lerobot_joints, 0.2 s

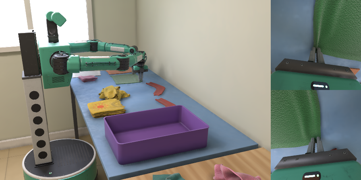R joints 86 2 -92 55 87 -86 -34, 711 37 16, 0 0 -100, 100 -6 0, 8. L joints 84 34 -88 70 85 -86 -56, 726 252 16, 0 -1 -100, -100 5 0, 6. Torso joints 526. Base. Camera -53 -2063 740, 30 89 -34, 94 -33 -2
{"right_j1.pos": 85.5, "right_j2.pos": 2.5, "right_j3.pos": -91.7, "right_j4.pos": 55.2, "right_j5.pos": 87.4, "right_j6.pos": -85.6, "right_j7.pos": -33.9, "right_grip.pos": 7, "left_j1.pos": 83.6, "left_j2.pos": 33.7, "left_j3.pos": -87.8, "left_j4.pos": 70.0, "left_j5.pos": 85.5, "left_j6.pos": -86.5, "left_j7.pos": -56.5, "left_grip.pos": 5, "t1.pos": 526.1, "forward.pos": 0.0, "left.pos": 0.0, "turn_left.pos": 0.0}

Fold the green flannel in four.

{"right_j1.pos": 85.3, "right_j2.pos": 2.4, "right_j3.pos": -91.7, "right_j4.pos": 55.0, "right_j5.pos": 87.5, "right_j6.pos": -85.7, "right_j7.pos": -34.1, "right_grip.pos": 6, "left_j1.pos": 83.4, "left_j2.pos": 33.7, "left_j3.pos": -88.0, "left_j4.pos": 69.9, "left_j5.pos": 85.4, "left_j6.pos": -86.4, "left_j7.pos": -56.5, "left_grip.pos": 6, "t1.pos": 525.7, "forward.pos": -0.1, "left.pos": 0.0, "turn_left.pos": 0.0}
